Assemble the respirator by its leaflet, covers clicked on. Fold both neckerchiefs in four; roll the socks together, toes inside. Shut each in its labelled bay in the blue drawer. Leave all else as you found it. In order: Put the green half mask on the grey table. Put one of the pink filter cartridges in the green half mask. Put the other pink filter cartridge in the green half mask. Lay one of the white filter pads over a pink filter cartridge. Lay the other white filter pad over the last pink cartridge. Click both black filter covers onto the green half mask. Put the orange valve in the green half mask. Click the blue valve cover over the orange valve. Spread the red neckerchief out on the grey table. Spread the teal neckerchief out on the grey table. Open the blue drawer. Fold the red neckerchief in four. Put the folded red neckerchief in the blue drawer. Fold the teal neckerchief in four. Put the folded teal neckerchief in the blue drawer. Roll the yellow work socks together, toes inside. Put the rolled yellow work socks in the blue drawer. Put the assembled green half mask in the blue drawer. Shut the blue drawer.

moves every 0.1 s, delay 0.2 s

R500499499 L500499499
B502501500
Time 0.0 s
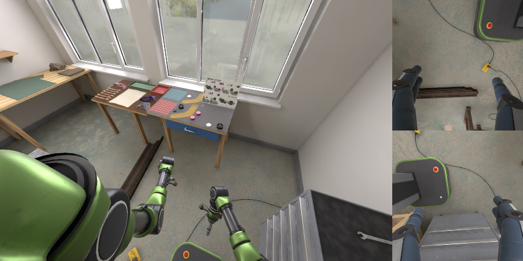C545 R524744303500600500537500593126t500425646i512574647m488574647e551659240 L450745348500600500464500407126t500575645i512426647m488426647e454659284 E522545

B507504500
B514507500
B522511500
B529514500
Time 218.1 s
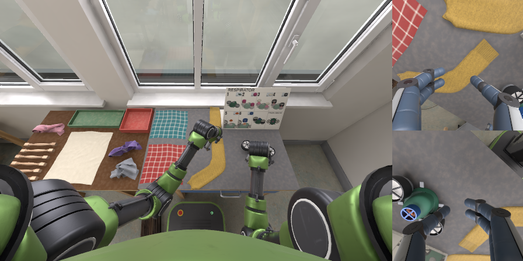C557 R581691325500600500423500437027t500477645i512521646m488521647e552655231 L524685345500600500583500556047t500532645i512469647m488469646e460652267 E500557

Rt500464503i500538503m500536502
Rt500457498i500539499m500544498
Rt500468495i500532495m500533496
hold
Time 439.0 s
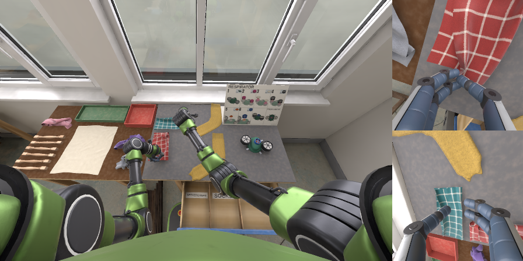C557 R482688390499597526502526403024t500479645i512520646m488520646e529642285 L437712334500600500596500529000t500506644i512495646m488502645e445655246 E500557

L495498507500506500500
L496498506500505500500
L496499506500505500500
L495499507500505500500
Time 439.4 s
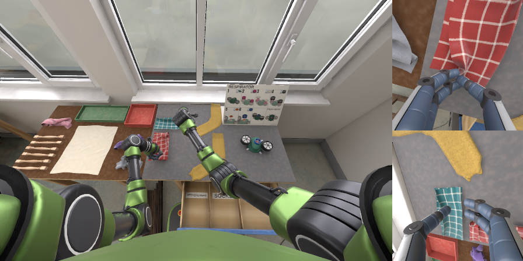C557 R482688391499597526502526403024t500479645i512520646m488520646e529642286 L435711339500600499598500522000t500506644i512495646m488502645e443655252 E500557

L495499507500506500500
L495498506500506500500
L496498506500505500500
L496499505500504500500
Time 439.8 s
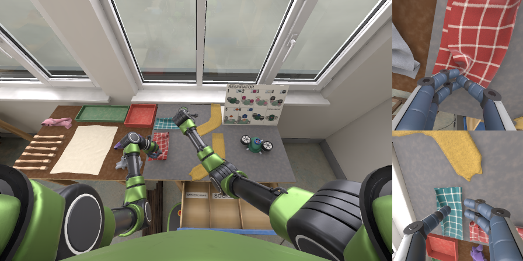C557 R482688390499597526502526403024t500479645i512520646m488520646e529642285 L434711339501600499599499516000t500506644i512495646m488502645e442655254 E500557

L497499504500503500500
L498499503500503500500
hold
hold
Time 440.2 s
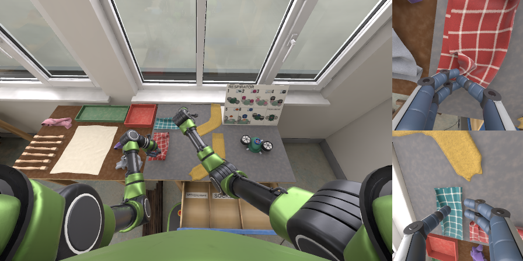C557 R482688391499597526502526403024t500479645i512520646m488520646e529642286 L432711343501600499599499511000t500506644i512495646m488502645e440654258 E500557

hold
hold
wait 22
Li500516492
hold
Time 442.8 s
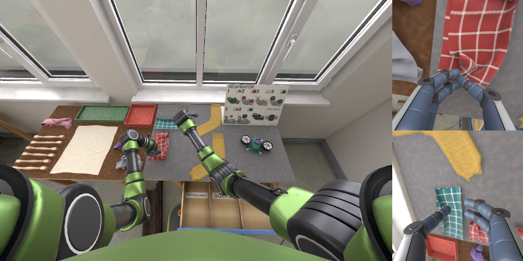C557 R482688391499597526502526403024t500479645i512520646m488520646e529642286 L432711343501600499599499511000t500505644i512495646m488502645e440654259 E500557

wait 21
L499500498
L498501496501501499500
L496503493501501498500
L496504491501502497500
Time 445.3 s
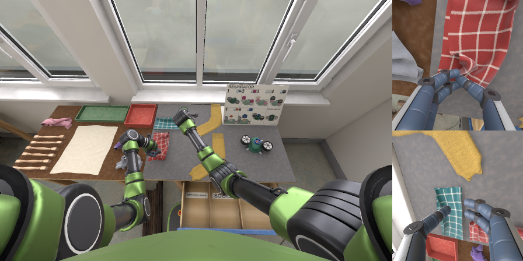C557 R482688391499597526502526403024t500479645i512520646m488520646e529642286 L432711343501600499599499510000t500505644i512496646m488502645e440654259 E500557

L495505490501502496500
L496505490501502496500
L497505491501501496500
L498505492500501497500
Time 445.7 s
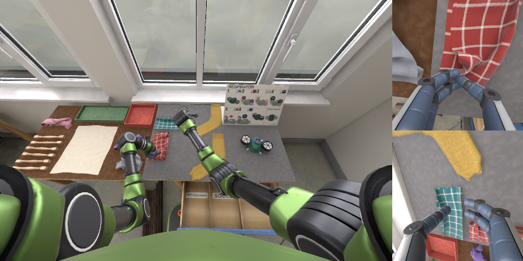C557 R482688391499597526502526403024t500479645i512520646m488520646e529642286 L430713340505600501600494508000t500505644i512496646m488502645e440655257 E500557

L498504494500501497500
L499503496
hold
L500501498
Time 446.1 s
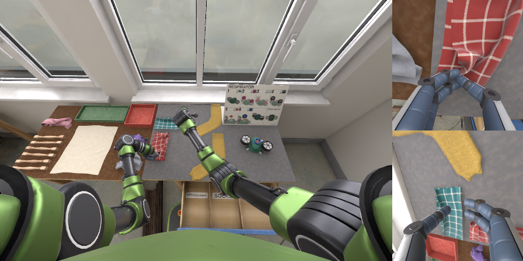C557 R482688390499597526502526403024t500479645i512520646m488520646e529642285 L430715336509600501599491508000t500505644i512496646m488502645e441655255 E500557

hold
hold
L501499499
hold
hold
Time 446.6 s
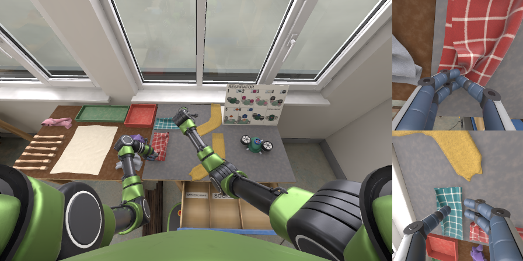C557 R482688391499597526502526403024t500479645i512520646m488520646e529642286 L429715337509600501599491507000t500505644i512496646m488502645e440655256 E500557

L501499499500500501500t500486492i500513493m500510494
L502500499500501502500t500498497i500501497m500497498
L503500499500501505500t500512501i500488500m500483501
L503500499500500507500t500517503i500483501m500479502
L502500500500500507500t500518503i500483501m500482502
L502500501t500510501i500491501
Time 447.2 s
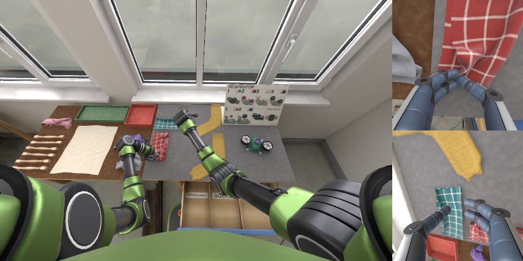C557 R482688391499597526502526403024t500479645i512520646m488520646e529642286 L429715337505600500600495506008t500513644i512487646m488489646e441655256 E500557

L501500505t500503500i500497500
L501500511500500501500
L501499516
L502499520
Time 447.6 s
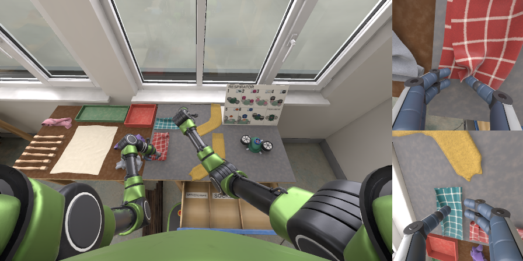C557 R482688390499597526502526403024t500479645i512520646m488520646e529642285 L430716338501600500600499507027t500523645i512478646m488479646e441655255 E500557

L502499522
L502499522
L501498522
L501497520
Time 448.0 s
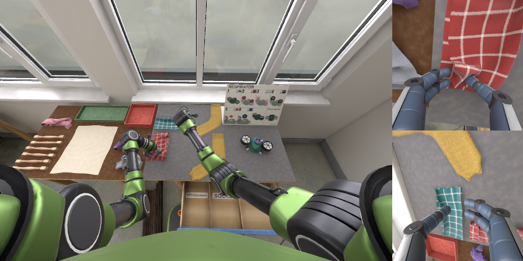C557 R482688391499597526502526403024t500479645i512520646m488520646e529642286 L430716346501600500600499506026t500522645i512479646m488479646e439654263 E500557

L501491516
L501483511
L501470503
L501461496
